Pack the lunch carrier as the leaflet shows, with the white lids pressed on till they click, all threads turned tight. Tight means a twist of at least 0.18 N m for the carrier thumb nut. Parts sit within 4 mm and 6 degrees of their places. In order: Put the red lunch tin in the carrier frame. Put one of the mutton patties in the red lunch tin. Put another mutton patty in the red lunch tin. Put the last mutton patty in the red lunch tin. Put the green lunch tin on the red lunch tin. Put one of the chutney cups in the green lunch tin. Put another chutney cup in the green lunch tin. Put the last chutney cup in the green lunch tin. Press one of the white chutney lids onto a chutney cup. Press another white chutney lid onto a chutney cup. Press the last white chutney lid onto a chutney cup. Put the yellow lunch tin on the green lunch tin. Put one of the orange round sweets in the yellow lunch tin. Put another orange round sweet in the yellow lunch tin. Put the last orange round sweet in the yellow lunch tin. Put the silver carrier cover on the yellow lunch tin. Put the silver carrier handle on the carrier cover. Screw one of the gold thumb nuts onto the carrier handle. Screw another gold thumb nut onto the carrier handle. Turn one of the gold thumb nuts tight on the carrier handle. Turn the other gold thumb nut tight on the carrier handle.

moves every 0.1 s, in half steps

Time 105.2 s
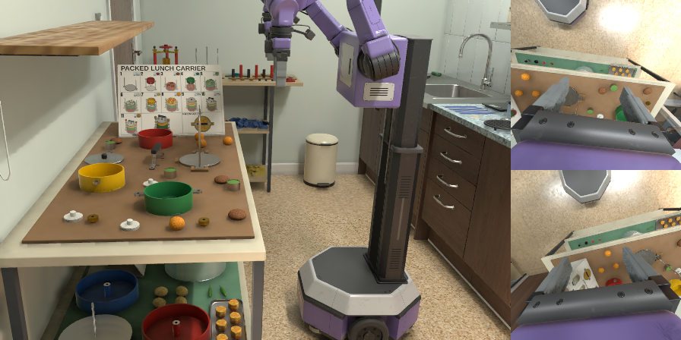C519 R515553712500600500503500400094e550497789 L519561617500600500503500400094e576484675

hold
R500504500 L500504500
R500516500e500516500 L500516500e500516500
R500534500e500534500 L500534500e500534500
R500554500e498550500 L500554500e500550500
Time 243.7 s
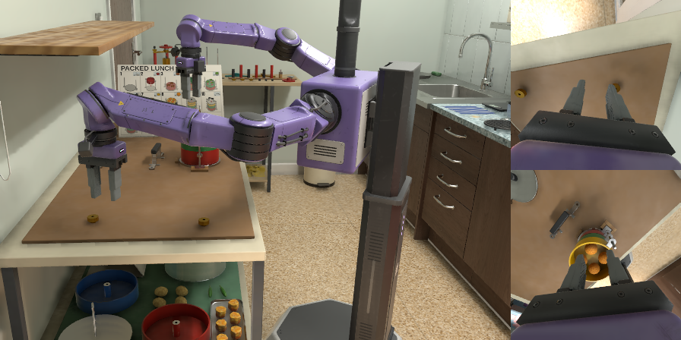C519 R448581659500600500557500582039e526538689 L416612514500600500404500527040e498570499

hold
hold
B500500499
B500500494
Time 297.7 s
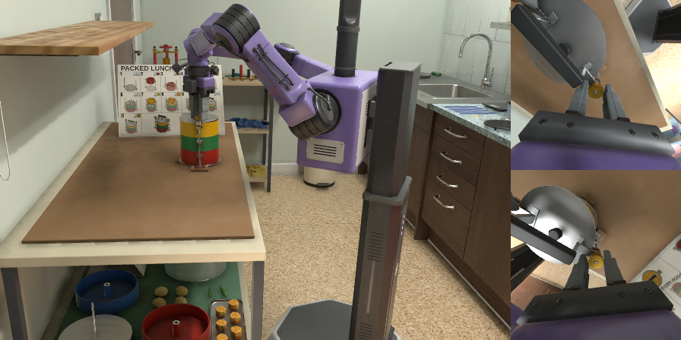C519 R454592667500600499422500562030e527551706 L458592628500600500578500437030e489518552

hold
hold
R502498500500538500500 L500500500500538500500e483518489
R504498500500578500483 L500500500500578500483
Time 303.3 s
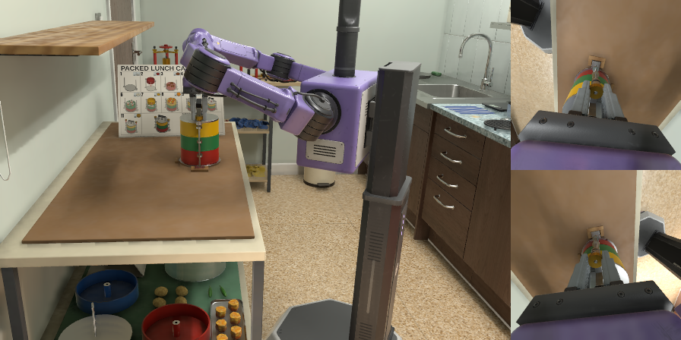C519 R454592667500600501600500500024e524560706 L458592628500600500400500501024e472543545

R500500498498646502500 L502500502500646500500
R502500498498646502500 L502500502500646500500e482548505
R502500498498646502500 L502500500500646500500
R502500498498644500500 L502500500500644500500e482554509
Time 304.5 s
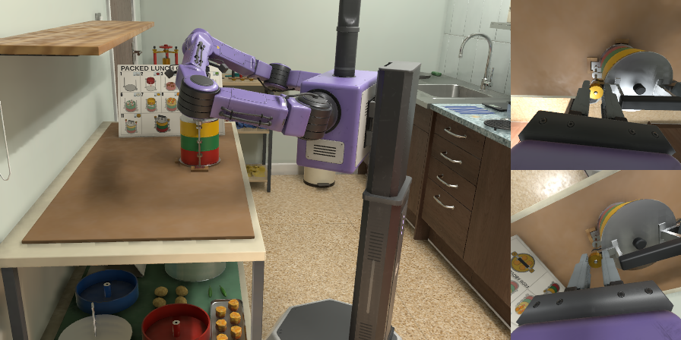C519 R454592667500600500492500400024e522569704 L457592628500600500507500600024e466559547

R502500498498420500510 L502500500500422500510
R502500498500382500506 L502500500500384500506
R500498500500366502500 L502500500500366500500e514456489
R500498500500358502500 L500498500500358500500
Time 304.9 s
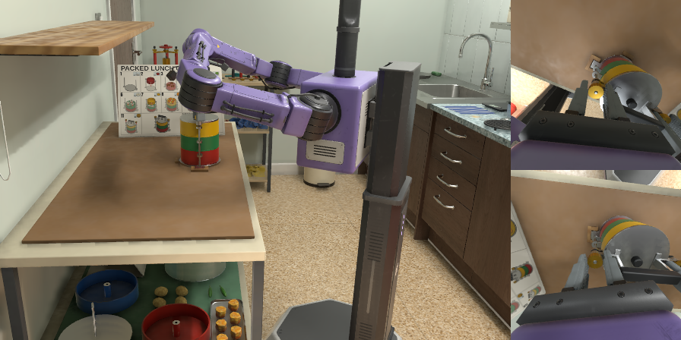C519 R454592667500600500546500411030e523566705 L458592628500600500454500589030e468553546

R500498500500354500500 L500500500500356500500e516456493
R500500500500354500500 L500500500500354500500
R500500502500354500500 L500500500500354500500e518456495
R500500500500354500500 L500498500500354500500
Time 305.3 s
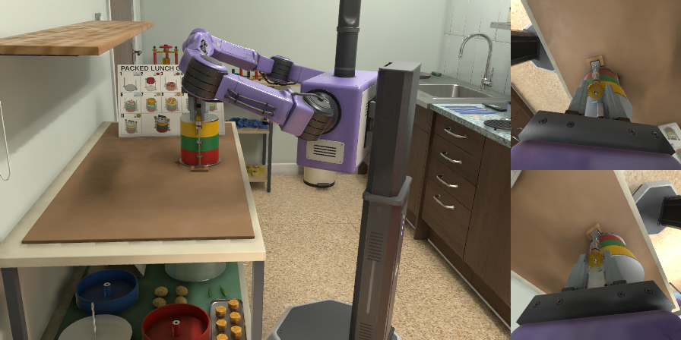C519 R454592667500600500597500477030e524562706 L458592628500600500403500523030e471545546

R500498500500354502500 L500498500500354500500e520456499
R500498500500354502500 L500498500500354500500
R500498500500356502500 L500500500500354500500e526454503
R500500500502356500500 L500500500500356500500
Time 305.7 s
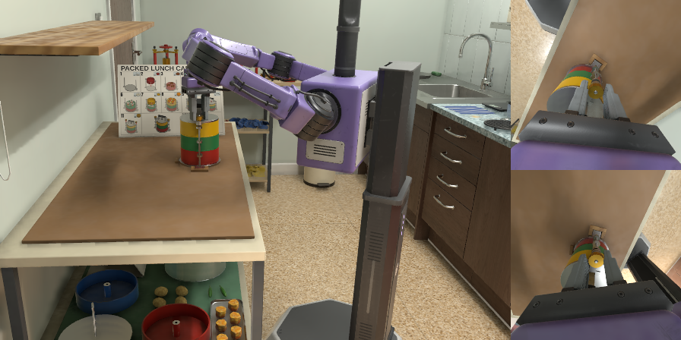C519 R454592667500600499581501559030e525557707 L458592628500600500419500441030e475537546

R500500500502354500500 L500500500500356500500e528454507
R500498500502354502500 L500498500500356500500
R500498500500354502500e504488504 L500498500500354500500e532452511
R500500502500354502500 L502498500500354500500
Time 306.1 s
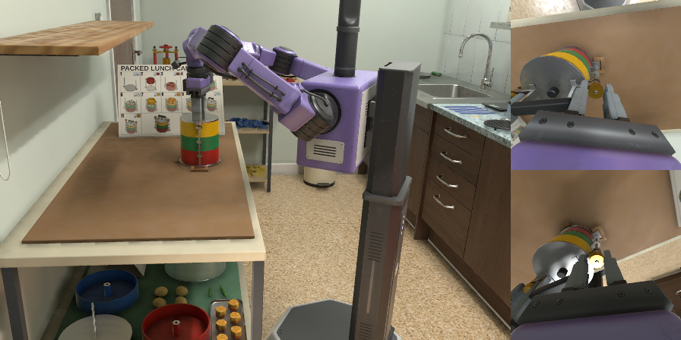C519 R454592667499600500509500600030e526554706 L458592628500600500491500400030e480529548

R502500502500356500500 L502498500500356500500e539452516
R500500500500364500500 L500500500500364500500
R500498500500386500500 L500500500500386500500
R500500500500456500500 L500500500502456502500e512486505
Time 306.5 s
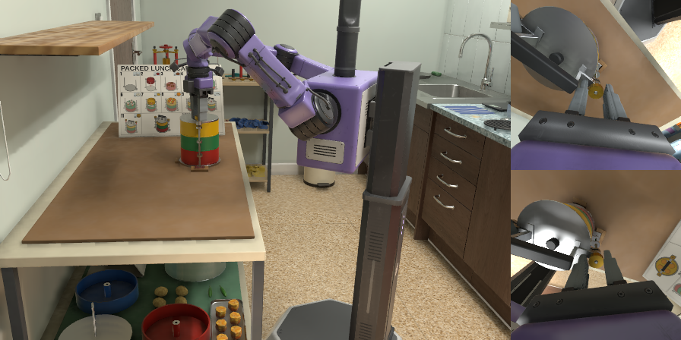C519 R454592667500600500435500576030e527552706 L458592628500600500565499424030e487520551

R500500500500534500482 L500498500500536502482
R500500500500600500500 L500500500500600500500e465540477
R500500498500630500500 L498500500500632500500
R500500498498644500500 L500500500500642500500e457556478
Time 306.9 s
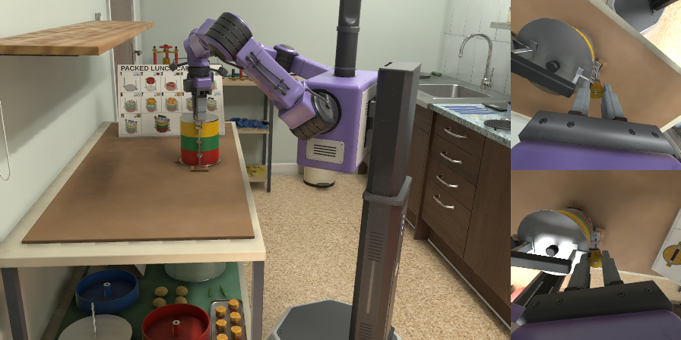C519 R454592667499600500465500594025e527553707 L458592628500600500535500406024e483524549

R500500498498646500500 L498500500500646500500
R500500498498648500500 L498500500500646500500e461556486
R500500498498646500500 L498500500500648500500
R500500498498646500500 L498500500500648500500e468554489
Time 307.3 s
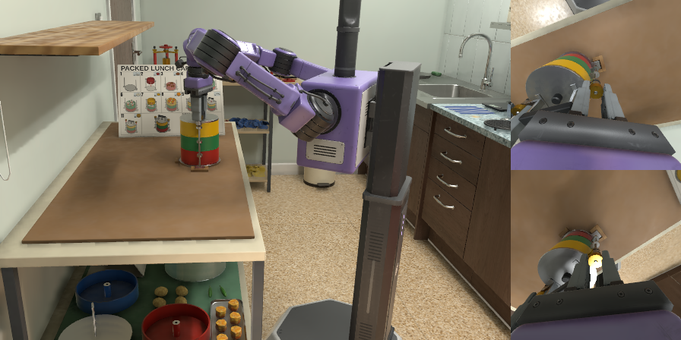C519 R454592667499600500548500588025e526555707 L458592628500600500452500412024e477533546

R500500498498646500500 L500500500500648500500
R500500498498646500500e492530498 L500500500500646500500e472552495
R500500498496646500500 L500500502500646500500
R500500498496646500500 L500500502500646500500e476550499
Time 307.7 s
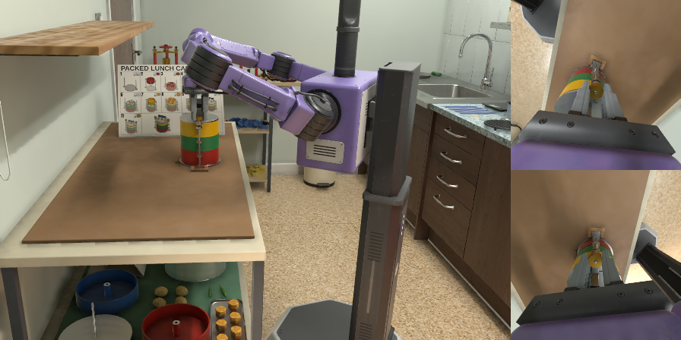C519 R454592667500600501598500521025e525559706 L458592628500600500402500479024e472541545

R500500498498646500500 L500500502500646500500
R500500498498646500500 L500500502500646500500e478554501
R500500498498646500500 L500500502502646500500
R500500498498646500500 L502500502502646500500e480556507
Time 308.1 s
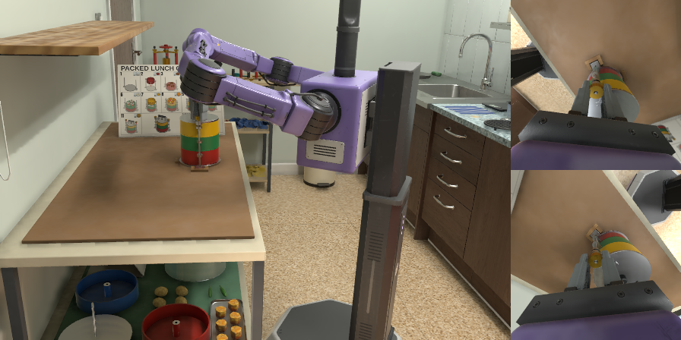C519 R454592667500600500580500440025e524564706 L458592628500600499420500561024e469549546

R500500498498644500500 L502500500500646500500
R500500498498638500500 L502500500500638500500
R500500498498622500500 L502500500500622500500e488542509
R500500498498582500500 L502500500500582500500
